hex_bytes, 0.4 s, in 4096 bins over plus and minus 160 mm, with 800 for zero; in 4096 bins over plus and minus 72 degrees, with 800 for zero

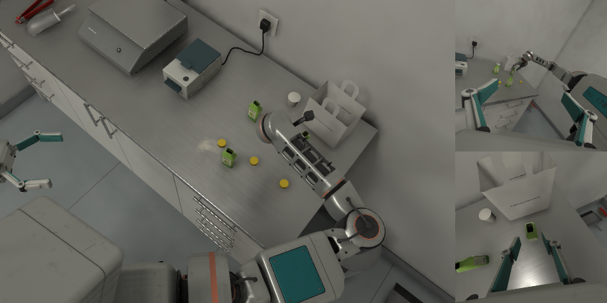R 273 1075 582, 44 83 33, 60 0 -80, 54. L -401 866 396, 99 7 9, 11 -28 -95, 144. Camera 1175, 3 90 44, 100 -4 0

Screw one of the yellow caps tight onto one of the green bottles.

4806BB65B8316067439FE800800800800800800000
